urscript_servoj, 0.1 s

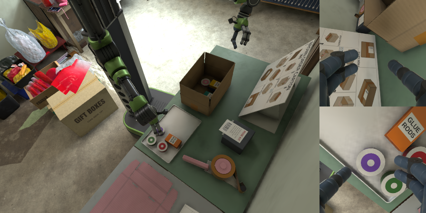R joints 32 -6 80 16 -106 16, 343 -336 70, 15 0 -99, 62 -78 9, 63, tips 0 -41 145, 12 40 147, -12 40 146. L joints 22 29 43 25 -97 -78, 589 239 206, 25 -87 -43, -61 20 -76, 44, tips 0 31 145, 12 -29 146, -12 -30 146. Torso joints 821. Base. Camera 698 -684 1007, -36 41 -84, 88 44 -16
servoj([0.5635, -0.1003, 1.4023, 0.2867, -1.8453, 0.2806]) # right
rq_move(127) # right
set_thumb([0.000, -0.041, 0.145]) # right
set_index([0.012, 0.040, 0.147]) # right
set_middle([-0.012, 0.040, 0.146]) # right
servoj([0.3811, 0.5149, 0.7517, 0.4392, -1.6967, -1.3565]) # left
rq_move(167) # left
set_thumb([0.000, 0.031, 0.145]) # left
set_index([0.012, -0.029, 0.146]) # left
set_middle([-0.012, -0.030, 0.146]) # left
set_torso([0.821])
set_base([0.000, 0.000, 0.0000])

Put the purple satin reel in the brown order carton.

servoj([0.5632, -0.0981, 1.3959, 0.2793, -1.8432, 0.2784]) # right
rq_move(126) # right
rq_move(166) # left
set_thumb([0.000, 0.032, 0.145]) # left
set_index([0.012, -0.030, 0.147]) # left
set_base([0.000, 0.000, 0.0002])
